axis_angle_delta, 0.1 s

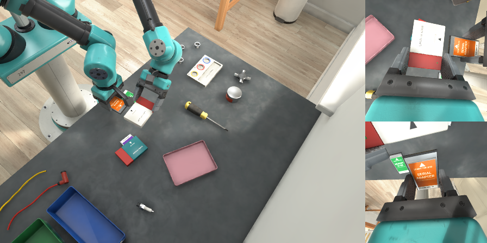R 638 -51 943, 1 0 -100, 18 -98 1, 53. L 739 17 955, 13 -74 -66, -98 -18 0, 70. Camera 1104 -303 1708, -26 40 -88, 76 64 7

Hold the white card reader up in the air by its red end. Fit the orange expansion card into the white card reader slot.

right position: 0.3 -0.1 0.4; gripper: 4.3
left position: 0.0 0.0 0.0; rotation: -0.95 -0.30 0.13 0.1; gripper: 6.0
